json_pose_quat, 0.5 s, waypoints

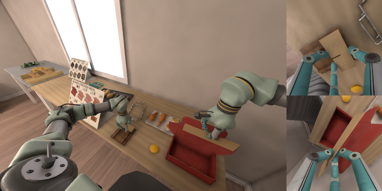R 470 -76 275, 0 0 -100, 100 -1 0, 1, tips 0 -9 146, 7 5 145, -5 5 146. L 438 396 45, 0 0 -100, 100 -2 0, 48, tips 0 49 148, 19 -13 147, -20 -13 148. Base. Head 30 35. Camera 103 46 663, 71 41 -58, 50 -87 0
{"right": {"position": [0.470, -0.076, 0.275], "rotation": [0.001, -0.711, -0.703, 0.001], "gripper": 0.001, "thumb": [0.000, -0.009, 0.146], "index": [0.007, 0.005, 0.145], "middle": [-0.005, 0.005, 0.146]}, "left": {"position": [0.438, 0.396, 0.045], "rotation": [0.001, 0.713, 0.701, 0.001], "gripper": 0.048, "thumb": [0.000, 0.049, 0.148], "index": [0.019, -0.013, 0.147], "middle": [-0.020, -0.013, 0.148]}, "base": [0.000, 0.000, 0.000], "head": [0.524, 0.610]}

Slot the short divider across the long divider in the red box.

{"right": {"position": [0.474, -0.050, 0.111], "rotation": [0.000, -0.711, -0.703, -0.003], "gripper": 0.000, "thumb": [0.000, 0.003, 0.140], "index": [-0.002, -0.001, 0.139], "middle": [0.007, -0.004, 0.138]}, "left": {"position": [0.450, 0.368, 0.152], "rotation": [0.138, 0.706, 0.694, -0.036], "gripper": 0.033, "thumb": [0.000, 0.042, 0.148], "index": [0.018, -0.009, 0.146], "middle": [-0.018, -0.009, 0.146]}, "head": [0.521, 0.610]}
